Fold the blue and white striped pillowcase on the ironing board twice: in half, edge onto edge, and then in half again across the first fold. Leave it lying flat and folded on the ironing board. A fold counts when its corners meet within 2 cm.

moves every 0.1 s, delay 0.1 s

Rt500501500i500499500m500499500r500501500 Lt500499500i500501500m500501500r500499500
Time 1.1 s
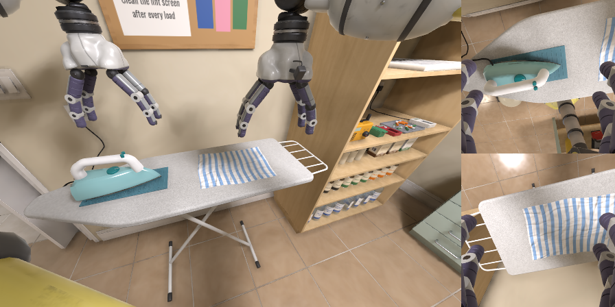C535 R537560376500600500400500490202t529383735i529616735m471616735r471384735e621497295 L402555381500600500600500510202t529617735i529383734m471383734r471617734e331484288

R500502502500498500500t500512500i500488500m500488500r500512500 L505500501500498500500t500488500i500512500m500512500r500488500
R499504505500494500500 L512501501500494500500i500512500m500512500r500488500
R499508508500490500500t500510499i500489499m500489499r500511499 L520503502500490500500t500490500i500511500m500511500r500489500
R499510511500487500500t500506499i500490499m500490499r500510499 L526504502500487500500t500494500i500511500m500511500r500489500e516490507
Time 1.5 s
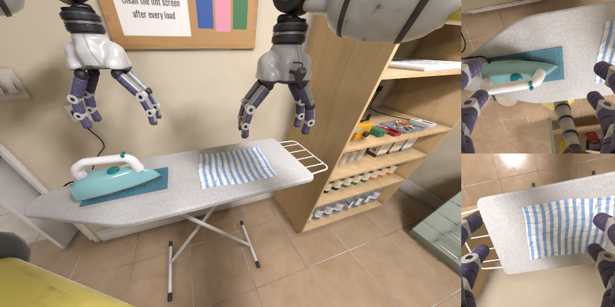C535 R537562377500600500401500484185t529395735i529605735m471605735r471395735e621498296 L405556382500600500599500516185t529605735i529395735m471395735r471605735e333482288

R498512513500485500500t500505500i500489500m500489500r500511500 L530504502500485500500t500495500i500511500m500511500r500489500e514497514
R498514514501484500500t500506500i500488500m500488500r500512500 L533504503500484500500t500494500i500511500m500511500r500489500e513500517
R498514514501483500500t500508500i500488500m500488500r500512500 L534505504500484499500t500493500i500511500m500511500r500489500e512503520
R499514514501483500500t500508500i500488500m500488500r500512500 L535504503500483499500t500492500i500511500m500511500r500489500e509507523
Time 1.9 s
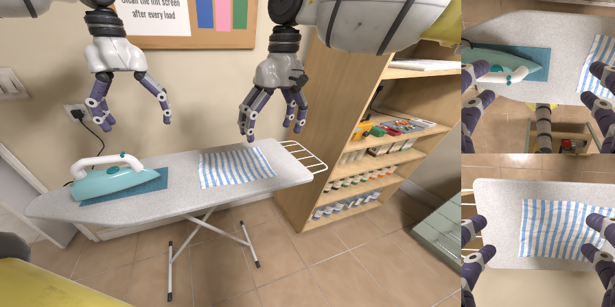C535 R536567383500600499408500461164t529402734i529591735m471591735r471409735e619503300 L418558383499600500592501539165t529598735i529408735m471408735r471592735e341479294

R498514515501484500500t500508500i500488500m500488500r500512500 L534505503500483498500t500492500i500511500m500511500r500489500e508511525
R498515515501483500500t500508500i500488500m500488500r500512500 L535505503500483498500t500492500i500511500m500511500r500489500e511509523
R498514514501483500500t500509500i500488500m500488500r500512500 L534505503500484498500t500491500i500512500m500512500r500488500e514506520
R499513513501483500500t500510500i500488500m500488500r500512500 L535504502500484498500t500491500i500512500m500512500r500488500e514508522
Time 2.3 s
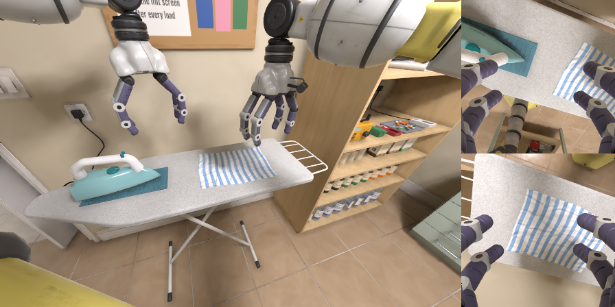C535 R536573389500600499421499438138t529413734i529576734m471576734r471424734e616509305 L433559384499600500579501562140t529587735i529421735m471421735r471579735e347481304

R498514513501484500500t500510500i500488500m500488500r500512500 L535505503500483499500t500491500i500512500m500512500r500488500e513511525
R498515514501484500500t500510500i500488500m500488500r500512500 L534506504500483499500t500491500i500512500m500512500r500488500e513513527
R499515513502484500500t500510500i500488500m500488500r500512500 L534506503500484498500t500490500i500512500m500512500r500488500e515509522
R499515512502483501500t500510500i500488500m500488500r500512500 L534507502500484498500t500490500i500512500m500512500r500488500e516509521
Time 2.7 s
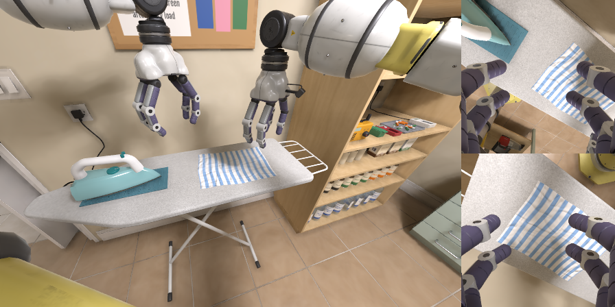C535 R535579395500600499440499420111t529426734i529562734m471562734r471438734e612514309 L448562386499600500560501580114t529576735i529436735m471436735r471564735e354484314

R498516511501483500500t500512500i500488500m500488500r500512500 L533510502500484499500t500490500i500512500m500512500r500488500e515514523
R498517512501483500500t500512500i500489500m500489500r500511500 L531515504500483499500t500489500i500512500m500512500r500488500e515515523
R498517510501484500500t500512500i500495500m500495500r500505500 L528520504500483498500t500488500i500505500m500505500r500495500e515510517
R499517509501484500500t500512500i500496500m500496500r500504500 L526523502500483498500t500488500i500505500m500505500r500495500e512512517
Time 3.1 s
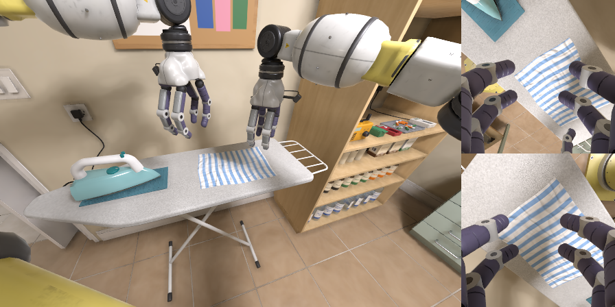C535 R534586399500600499463499407082t529441734i529548735m471548735r471452735e610520311 L462567387499600499537501593086t529562735i529450735m471450735r471550735e363488324

R499517508501483500500t500512500 L522527501501483499500t500488500i500503500m500503500r500497500e508513516
R498519508501483500500t500502500i500493499m500493499r500507499 L516531503500484499500t500498499i500505499m500505499r500495499e507509512
R499519505501484500500t500509498i500482496m500482496r500518496 L512532502500484498500t500491497i500517496m500517496r500483496e504506507
R500518503502483501500t500505499i500494499m500494499r500506499 L508533500500483498500t500495499i500505499m500505499r500495499e500509507
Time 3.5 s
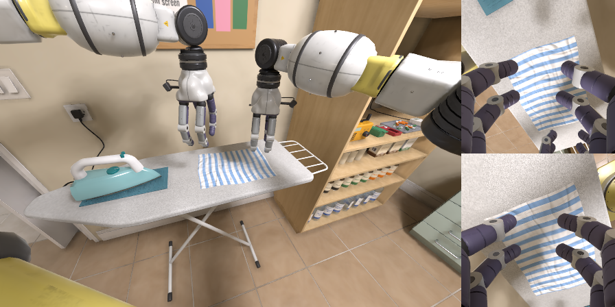C535 R533594403500600499489499401067t529451734i529543734m471543734r471457734e609525314 L471579388499600499511501599071t529551734i529455734m471455734r471545734e369492330

R500519502501483501500t500502500i500506501m500506501r500494501 L504534500501484499500t500487498i500513497m500513497r500487497e495518511
R500520501501483500500 L503535501500483499500t500500502i500491502m500491502r500509502e494518511
R500520501500485500500t500498501 L502536501500484499500e497513508
R500520499500487500500 L502536501500486499500e499509507
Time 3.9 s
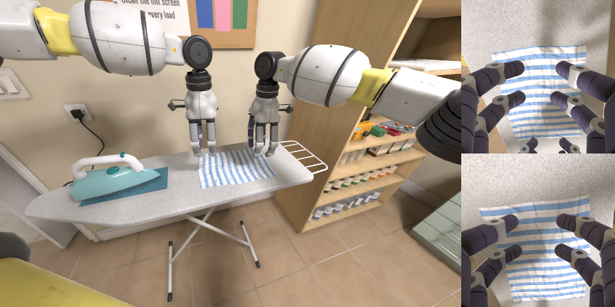C535 R533602404499600500515500401064t529454734i529544734m471544734r471456734e611530315 L474594389500600500485500599056t529543734i529461733m471461733r471539733e369497335

R500520500500491500500 L502535500500492499500e500509506
R500519501 L502533501500497499500e500510507
R500516500 L501528500
R500512500 L501521500
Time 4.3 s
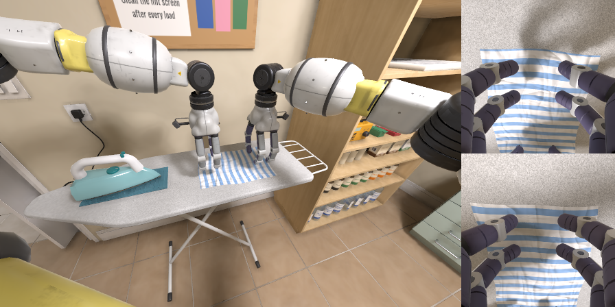C535 R533611404500600499526499403066t529454734i529546734m471546734r471454734e612535317 L475609389500600500474500597065t529546735i529455734m471455734r471545734e370502338

R500507499 L501513500
R500503500 L500506500
hold
hold
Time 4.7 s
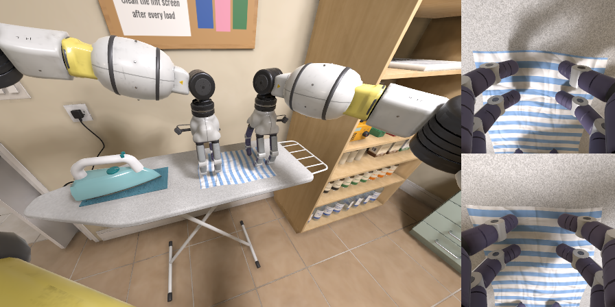C535 R533614404500600499525500403066t529454734i529546734m471546734r471454734e613537317 L475614389501600500475500597065t529546735i529455734m471455734r471545734e371503340

hold
R500501500 L500501501
R500502501501500500500 L499502503
R500503501 L499503503501501500500
R500504500 L500504501
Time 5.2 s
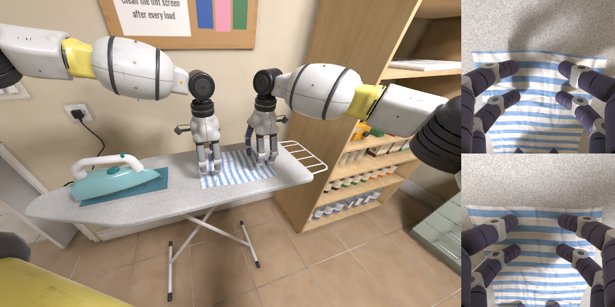C535 R533614404499600500525500403066t529454734i529546734m471546734r471454734e613537317 L475614390501600500475500597065t529546735i529455734m471455734r471545734e370504340

R500504500 L500504500500500500500
R500504500 L500504500
R500503500 L500503500
R500503500
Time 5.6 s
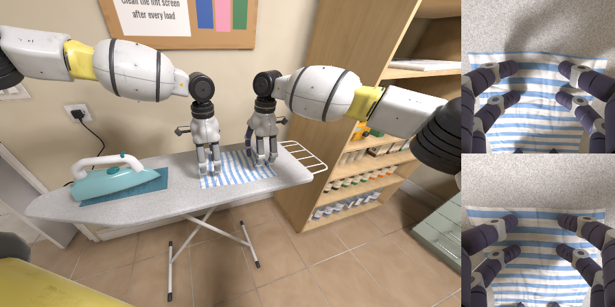C535 R533616404499600500525500403066t529454734i529546734m471546734r471454734e613538317 L475616390501600500475500597066t529546735i529455734m471455734r471545734e371504340

hold
R500502500i500501501
hold
Lt500500499i500499501
hold
